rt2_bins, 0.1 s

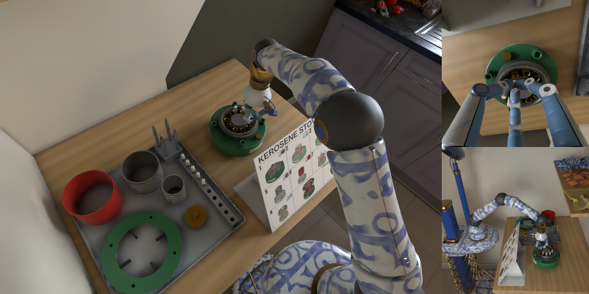R 598 -179 994, 0 0 -100, 66 75 0, 6, tips 0 -11 145, 10 5 145, -10 5 145. Base. Camera 264 264 1636, 39 -37 -84, -62 -78 5

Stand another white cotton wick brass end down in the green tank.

0 128 128 126 128 128 128 255 128 128 128 128 128 128 128 128 128 128 128 128
